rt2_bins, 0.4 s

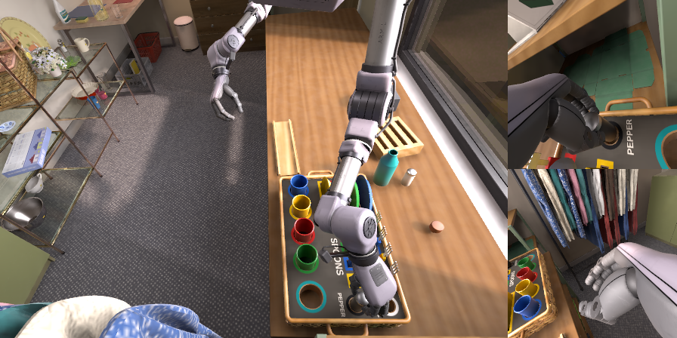R 176 -156 273, 9 72 -69, 96 -25 -14, 26, tips 15 26 125, 22 67 125, 5 67 125, -13 68 122, -33 68 109. L 507 417 131, 3 -3 -100, -50 -87 1, 25, tips 15 -28 125, 22 -67 125, 5 -67 125, -12 -43 56, -28 -41 50. Base. Camera 751 333 851, -51 -39 -77, -52 85 -9

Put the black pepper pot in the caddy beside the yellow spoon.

0 128 128 128 128 128 128 186 128 128 128 128 128 128 128 128 128 128 128 128 128 128 128 128 128 122 128 128 128 229 128 128 128 128 128 128 128 128 128 128 128 128 128 128 128 128 128 128
